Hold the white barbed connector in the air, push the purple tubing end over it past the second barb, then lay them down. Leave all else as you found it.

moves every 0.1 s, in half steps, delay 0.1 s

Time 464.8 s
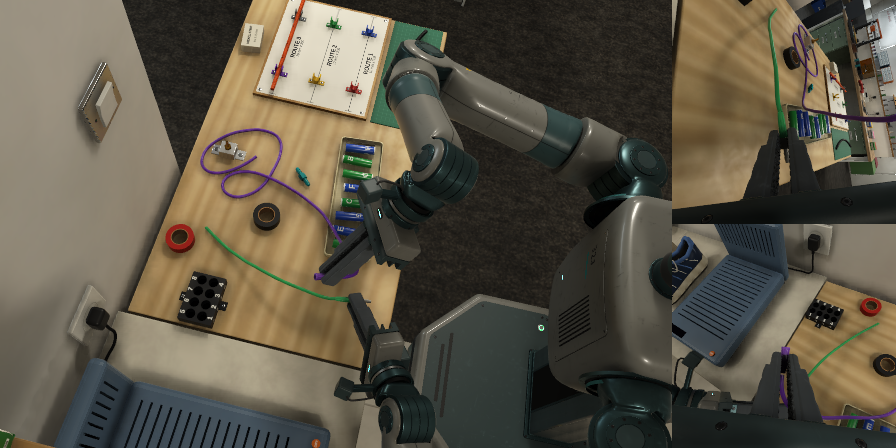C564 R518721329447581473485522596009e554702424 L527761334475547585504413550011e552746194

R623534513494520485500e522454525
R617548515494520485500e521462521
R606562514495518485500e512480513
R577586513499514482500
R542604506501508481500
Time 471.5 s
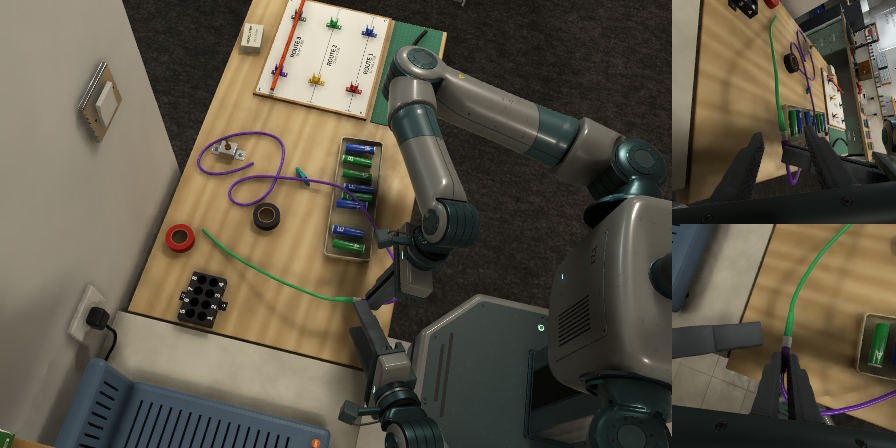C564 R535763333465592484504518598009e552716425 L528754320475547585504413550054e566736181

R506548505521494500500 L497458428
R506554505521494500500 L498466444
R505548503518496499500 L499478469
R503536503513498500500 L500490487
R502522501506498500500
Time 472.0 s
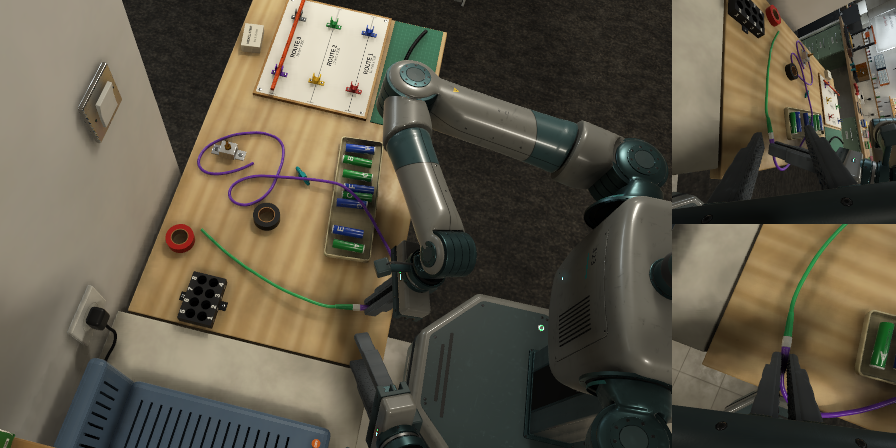C564 R536774333466594498501502600009e549718418 L527746306475547585504413549054e577731173

R502512501502498499525
R502504501
R502500501500500500500
hold
hold
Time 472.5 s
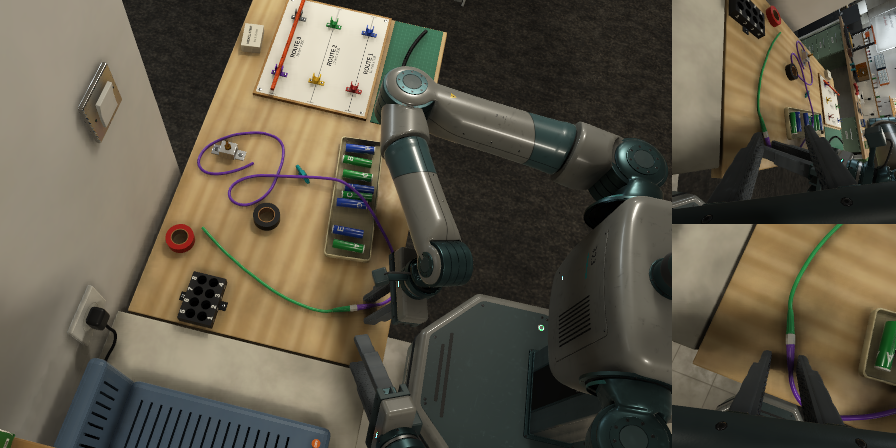C564 R536777333466594499500500600034e549719418 L527746306475547585504413549054e577731173

hold
hold
hold
hold
hold
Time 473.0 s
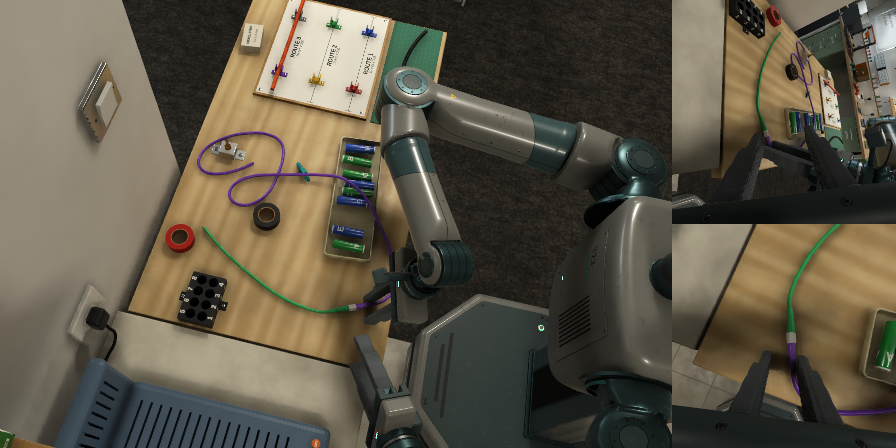C564 R536777333466594500500500600034e549719417 L527746306475547585504413549054e577731173

R503494503500500500506
R502488506500500500513
R503484510
R502482512500500500509
R502480512
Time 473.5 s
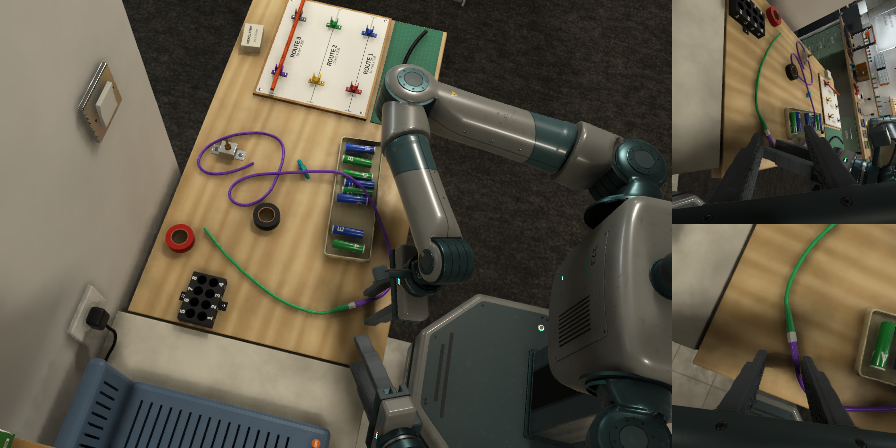C564 R536774334466594500500500600056e550718419 L527746306475547585504413549054e577731173

R504474513
R508460514
R515442516e510454514
R525426515e518418518
R531418514e522404512
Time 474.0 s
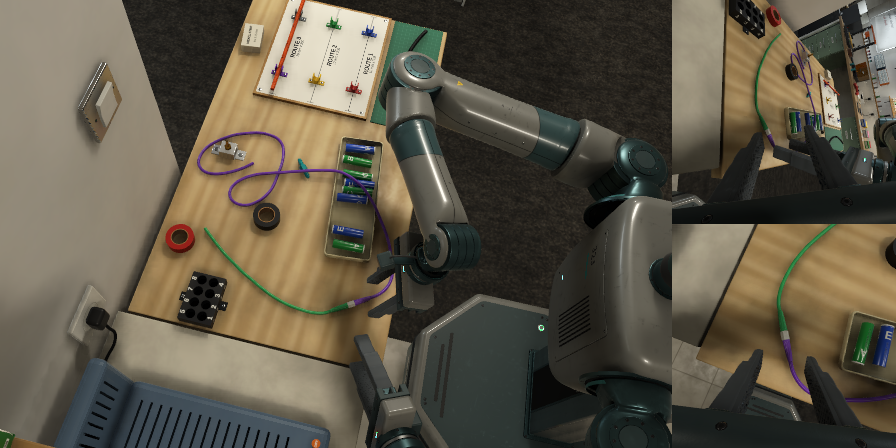C564 R538764338466594500500500600056e552709422 L527746306475547585504413549054e577731173

R531426507
R528442504
R518466503
hold
hold
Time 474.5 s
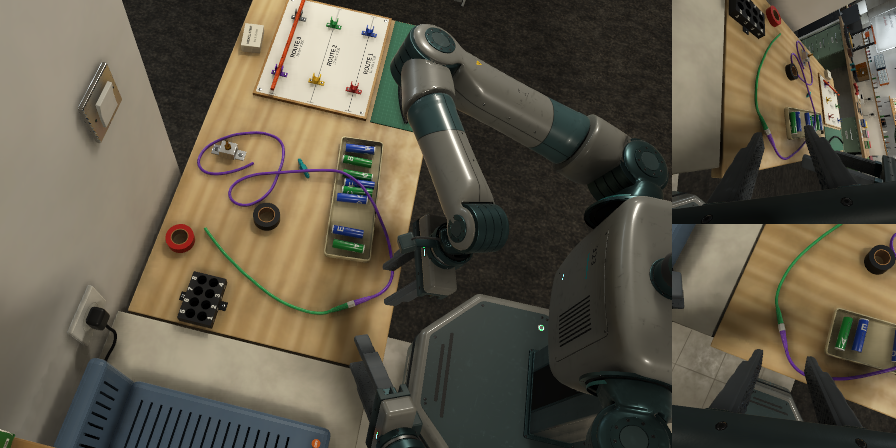C564 R543753339466594500500500600056e555697422 L527746306475547585504413549054e577731173

R502498501
hold
hold
hold
hold
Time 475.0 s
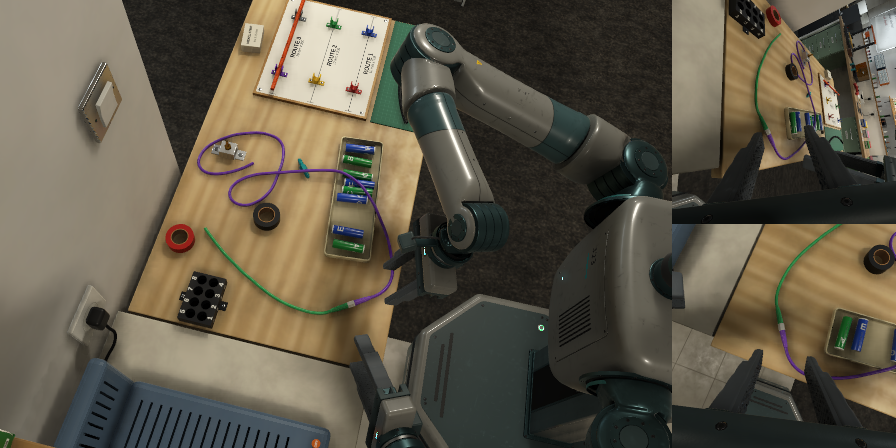C564 R543753339466594500500500600056e555697422 L527746306475547585504413549054e577731173

hold
hold
hold
hold
hold
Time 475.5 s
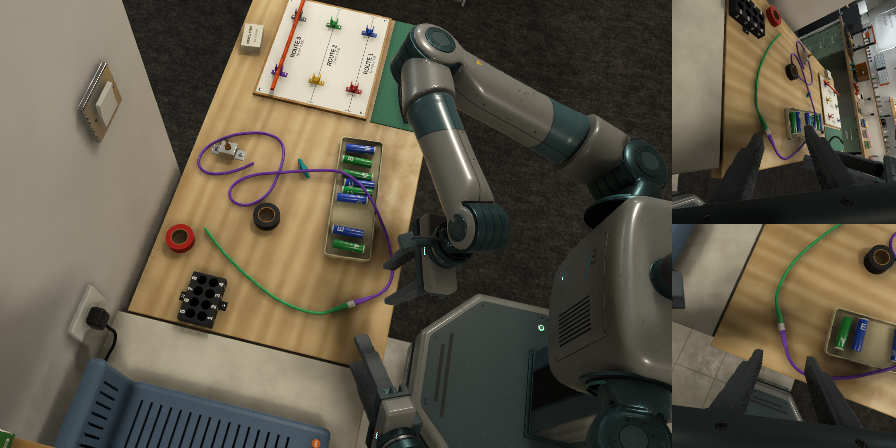C564 R543753339466594500500500600056e555697422 L527746306475547585504413549054e577731173

done
